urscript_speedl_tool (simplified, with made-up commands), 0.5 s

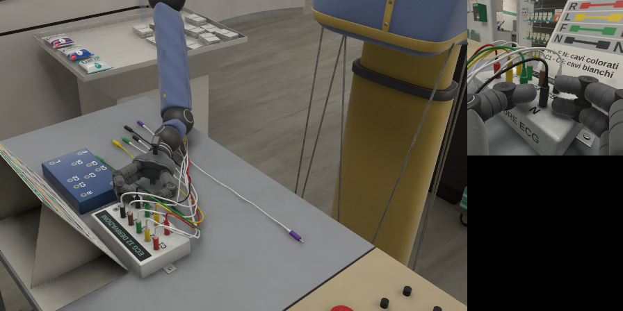R -199 770 1002, -17 3 -99, -99 -5 16, 19, tips 0 -22 160, 15 20 160, -15 19 160. Base. Camera 836, 2 54 84, 100 -3 0

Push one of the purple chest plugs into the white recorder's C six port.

speedl(in_tool([0.006, 0.001, -0.021, 0.00, 0.00, 0.00]), a=5)
rq_move(221)
set_thumb([0.000, 0.002, -0.003])
set_index([0.000, -0.002, 0.000])
set_middle([0.000, -0.001, -0.001])
set_base([0.000, 0.000, 0.000])
